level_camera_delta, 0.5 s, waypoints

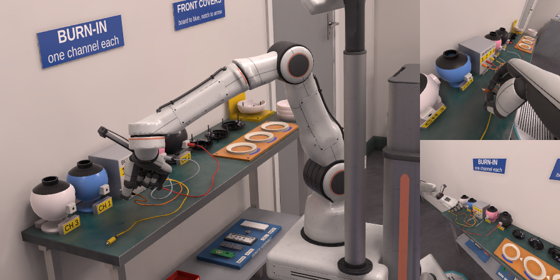R -274 668 1603, -43 89 13, 30 1 95, 0, tips 24 53 154, 28 78 156, 9 64 89, -15 60 80, -31 60 73. Base. Camera 1537, -2 31 95, 100 7 0

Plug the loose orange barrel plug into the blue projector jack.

R477514532502522502501t502511494i501489494m500500500r500500500l501500500 B500500500
